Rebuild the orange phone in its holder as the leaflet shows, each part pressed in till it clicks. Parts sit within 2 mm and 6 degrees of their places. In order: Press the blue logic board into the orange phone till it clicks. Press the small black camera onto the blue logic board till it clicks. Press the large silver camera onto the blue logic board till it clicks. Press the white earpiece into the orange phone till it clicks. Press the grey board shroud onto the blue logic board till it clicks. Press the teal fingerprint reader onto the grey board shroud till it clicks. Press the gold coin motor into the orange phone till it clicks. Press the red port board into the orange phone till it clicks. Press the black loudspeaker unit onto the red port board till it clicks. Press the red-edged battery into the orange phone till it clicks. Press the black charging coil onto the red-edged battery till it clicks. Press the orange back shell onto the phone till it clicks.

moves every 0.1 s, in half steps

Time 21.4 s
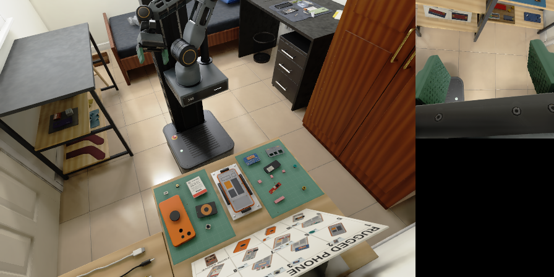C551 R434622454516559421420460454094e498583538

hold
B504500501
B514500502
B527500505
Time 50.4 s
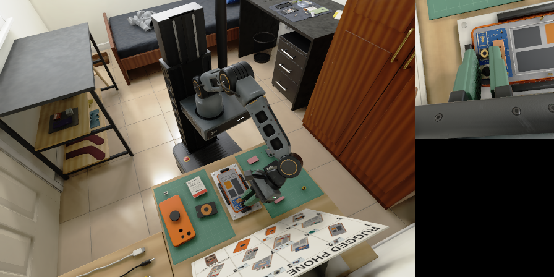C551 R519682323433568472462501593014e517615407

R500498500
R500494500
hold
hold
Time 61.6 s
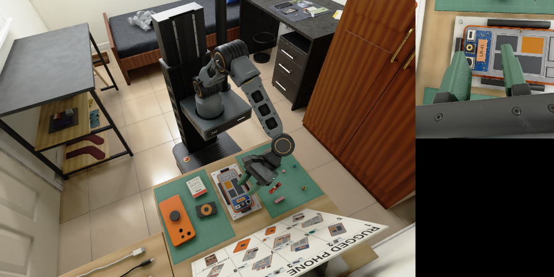C551 R520675332440566454439500579042e513602418

R537500543500464500540
R532500542502462499535
R531500538502462499500
R530500537502464499500
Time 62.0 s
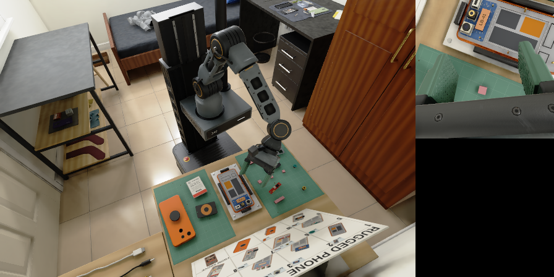C551 R527675341455566440420500560078e511595428

R530500537502464499500
R530500537502462499500
R530500537502462499500
R531500538502464499500
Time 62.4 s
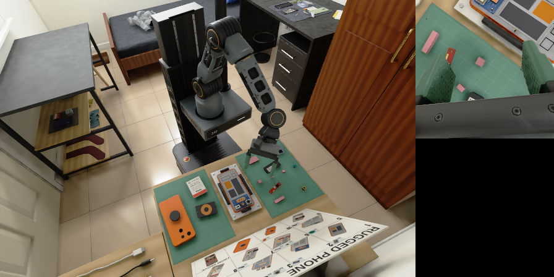C551 R534675348473566430407499536081e507591436

R531500538502464499500
R531500538502464499500
R531500538502462499500
R534498540502462499500
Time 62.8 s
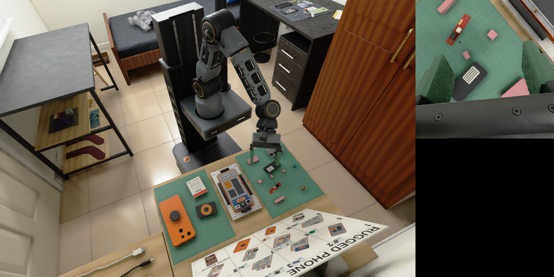C551 R540675357492567426400499510081e503587443

R535498544502464499500
R538500547500464500500
R539500551499464498500
R543500556502464499500
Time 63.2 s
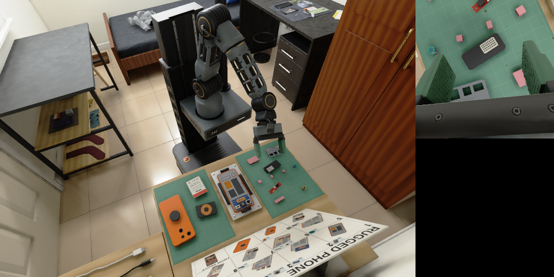C551 R548674367512567427401500483081e500585450

R544502560502466499500
R536512547502478499500
R522520529
R510516512
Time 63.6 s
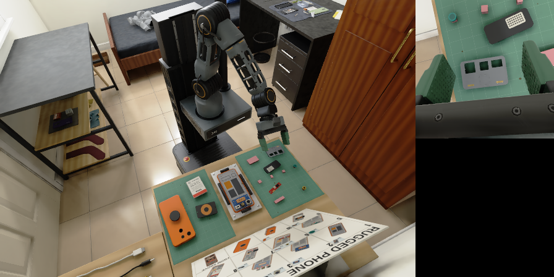C551 R555677375521568430404500471081e499585452

hold
hold
hold
R504510501500498500497
R509520501
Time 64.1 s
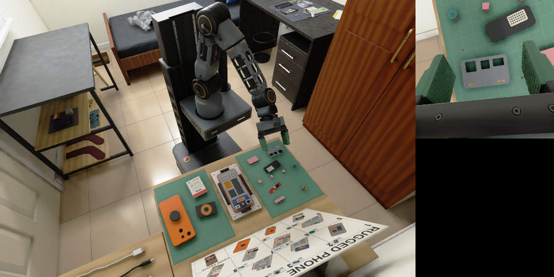C551 R555678376522568430404500470081e500585452

R509528501
R506528500
R502524499
R502518499
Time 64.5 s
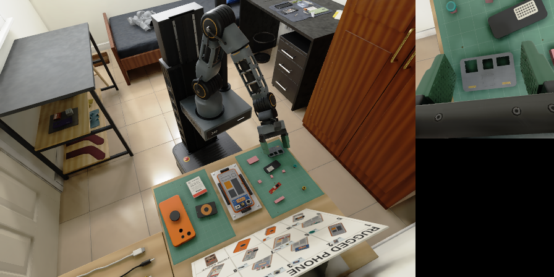C551 R557684376522568430405500470078e504586448

hold
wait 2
R500500500500500500460
R500500500500500500460
R500500500500500500460
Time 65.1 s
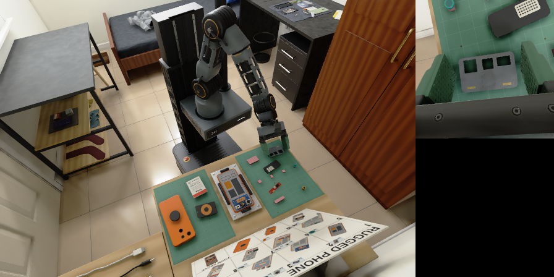C551 R557685376522568430405500470078e505587448

hold
R500500500500500500460
R500500500500500500490
R500500500500500500490
R500500500500500500490
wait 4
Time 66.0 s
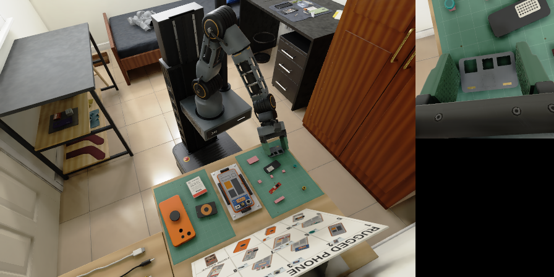C551 R557685376522568430405500470068e505587448

R497478499
R493458492
R475456468499504498500
R455468439501506497500
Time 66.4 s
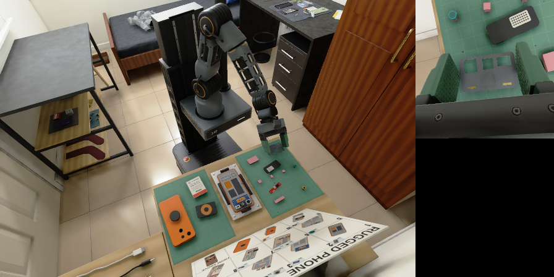C551 R555678373522568429404500471068e500585450

R443482419504504501500
R437494413505502503500
R436500409505498503500
R436500409504492501500
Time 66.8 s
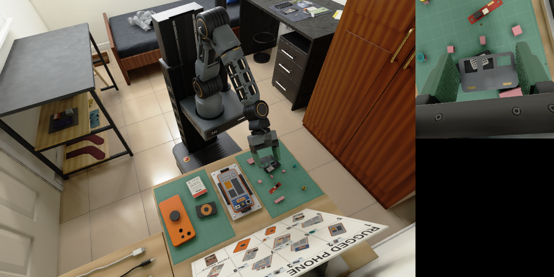C551 R542676355520570432404500472068e498586445

R436498411502490499500
R436498411498490501500
R436498411496490499500
R437498413495492497500
